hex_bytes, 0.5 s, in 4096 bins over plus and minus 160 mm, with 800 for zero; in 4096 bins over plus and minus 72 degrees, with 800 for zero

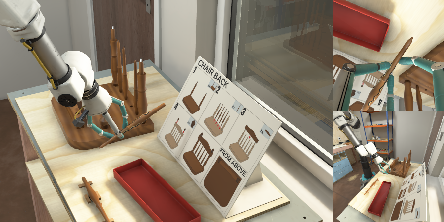R -134 886 1251, 34 90 29, -46 -11 88, 25, tips 0 -1 197, 21 18 200, -22 18 200. Base. Camera 1018, 0 54 84, 100 0 0

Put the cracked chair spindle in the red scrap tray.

7CC5EF8D48B08D6B52DB7800800800800800800800800800800800800
